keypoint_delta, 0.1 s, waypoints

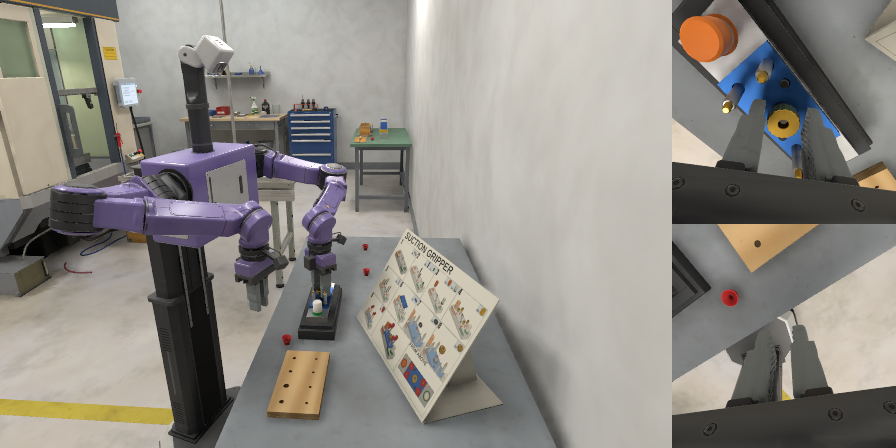R -197 527 916, 0 100 0, -47 0 -88, 18. L -55 602 1117, 0 100 0, 58 0 -82, 34. Base. Camera 689, -1 34 94, 100 2 0

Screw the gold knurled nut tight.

R500500501501500499500500500 L500500500523499545477499455 B500500500
